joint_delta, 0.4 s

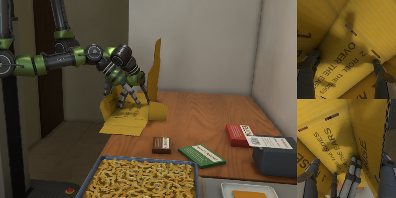R joints -29 -12 111 -24 -55 -124, 459 -31 47, 20 28 -94, -96 27 -12, 126, tips 0 -75 146, 12 75 146, -12 76 146. L joints -29 6 91 -35 -78 -116, 508 53 17, 0 -1 -100, 83 55 -1, 126, tips 0 75 146, 12 -73 147, -12 -74 146. Torso joints 641. Base. Camera 690 -1322 419, -9 96 -26, 99 10 3

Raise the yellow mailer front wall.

R618618393762348279499t500501500i500498500m500496501 L501495491503512495500t500500500i500496498m500501500 B500500500
